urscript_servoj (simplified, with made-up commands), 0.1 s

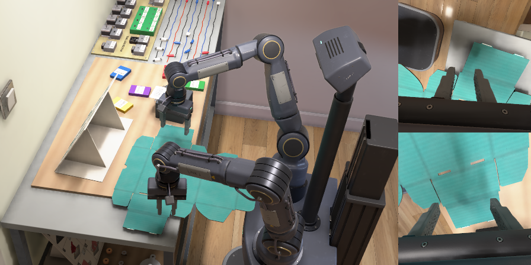R joints -1 25 21 87 -28 79 -49, 472 -159 95, 0 -1 -100, 98 -21 0, 80. L joints -4 13 10 102 -23 72 -55, 412 196 78, 0 0 -100, 97 22 0, 30. Torso joints 357. Base. Camera 178 1215 1330, 11 -74 -67, -98 -20 6
right: servoj([-0.0208, 0.4301, 0.3641, 1.5145, -0.4886, 1.3851, -0.8620])
right: rq_move(70)
left: servoj([-0.0699, 0.2269, 0.1747, 1.7769, -0.3970, 1.2513, -0.9557])
left: rq_move(185)
set_torso([0.357])
set_base([0.000, 0.000, 0.0000])

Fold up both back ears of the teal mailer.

right: servoj([0.0104, 0.4893, 0.3834, 1.5666, -0.5298, 1.2828, -1.0201])
left: servoj([-0.0426, 0.2527, 0.1909, 1.8270, -0.4235, 1.1782, -1.1352])
left: rq_move(255)
set_base([0.000, 0.000, 0.0003])
